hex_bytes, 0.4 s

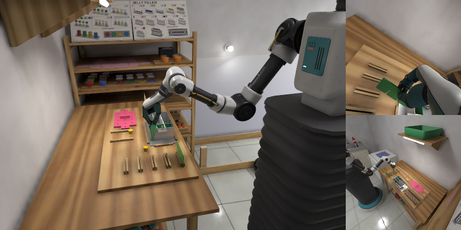R -94 435 938, 2 100 4, -100 2 7, 0, tips 15 39 124, 23 52 125, 6 52 126, -10 42 56, -22 41 51. Base. Camera 630, -1 39 92, 100 2 0

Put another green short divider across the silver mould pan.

56784D81E84C796B71FFF800800800800800800800800800800800800800800800800800800
